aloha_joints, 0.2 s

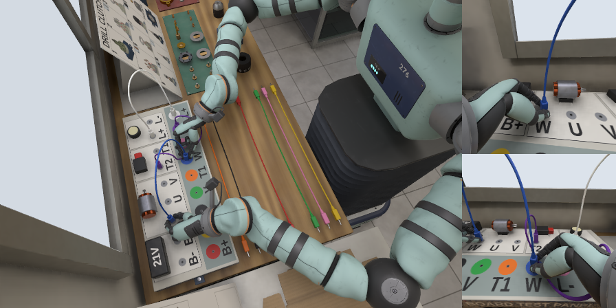R joints 68 47 -64 101 41 -59 134, 618 -50 45, 22 65 -73, 94 -34 -1, 0, tips 10 32 104, 13 49 106, 5 38 53. L joints 69 48 -63 87 34 -49 131, 692 112 46, 37 -60 -71, -89 -44 -9, 2, tips 14 -30 104, 13 -53 107, 5 -38 53. Torso joints 181. Base. Camera 589 328 746, -11 -44 -89, -95 30 -3
[1.200, 0.832, -1.103, 1.518, 0.602, -0.863, 2.278, 0.03, 0.014, -0.030, 0.104, 0.013, -0.053, 0.107, 0.005, -0.038, 0.053, 1.190, 0.827, -1.122, 1.755, 0.714, -1.025, 2.339, 0.00, 0.010, 0.032, 0.104, 0.013, 0.049, 0.106, 0.005, 0.038, 0.053, 0.181, 0.000, 0.000, 0.000]

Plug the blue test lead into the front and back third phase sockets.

[1.199, 0.831, -1.103, 1.517, 0.601, -0.863, 2.278, 0.05, 0.014, -0.028, 0.103, 0.013, -0.055, 0.106, 0.005, -0.038, 0.052, 1.189, 0.829, -1.122, 1.757, 0.713, -1.026, 2.340, 0.00, 0.018, 0.068, 0.083, 0.022, 0.011, 0.081, 0.005, 0.038, 0.053, 0.181, 0.000, 0.000, 0.000]
